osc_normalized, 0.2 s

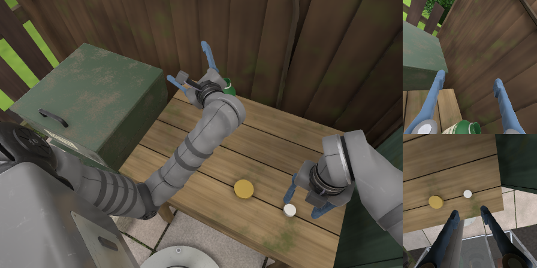R 476 -72 158, 0 0 -100, 33 -95 0, 56. L 490 406 282, 28 95 -17, 84 -15 51, 124. Camera 187 -78 781, 30 45 -84, 78 -62 -5

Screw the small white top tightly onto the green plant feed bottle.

[0.056, 0.039, -0.161, 0.002, -0.003, 0.022, 0.10, 0.086, -0.225, -0.241, 0.102, 0.244, -0.325, -1.00]
